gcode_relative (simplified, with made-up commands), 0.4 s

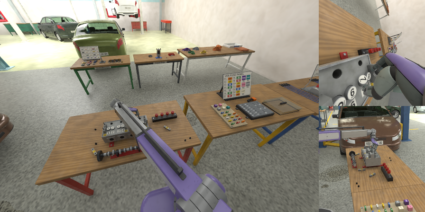R 727 198 170, -43 -20 -88, 43 -90 0, 25, tips 15 17 122, 15 78 123, 6 36 87, -8 31 78, -18 32 70. Base. Camera 38 152 905, 72 -18 -67, -25 -97 0

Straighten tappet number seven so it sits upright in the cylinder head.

G91 G1 X-13.8 Y-6.5 Z-16.4 A0.2 B-0.8 C3.7 S22.0
M100 (thumb) -0.2 3.4 0.2
M100 (index) 0.1 -0.6 -0.1
